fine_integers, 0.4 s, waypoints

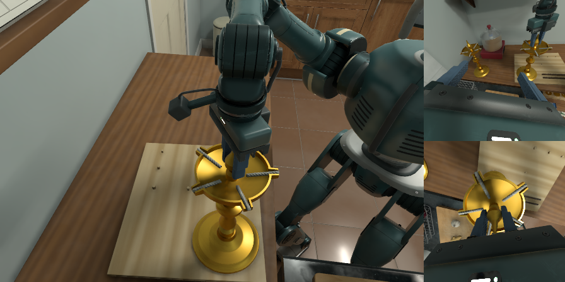R 507 -101 293, -1 -1 -100, -27 -96 1, 30. L 385 218 419, 82 -44 -37, -56 -74 -37, 110. Base. Camera 740 126 667, -45 -55 -70, -79 62 1
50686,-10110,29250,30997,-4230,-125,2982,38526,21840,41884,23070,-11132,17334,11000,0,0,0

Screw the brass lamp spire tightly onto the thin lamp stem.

50664,-10095,29302,25642,-17896,12,9,38530,21844,41886,23068,-11131,17333,11000,-16,11,-3
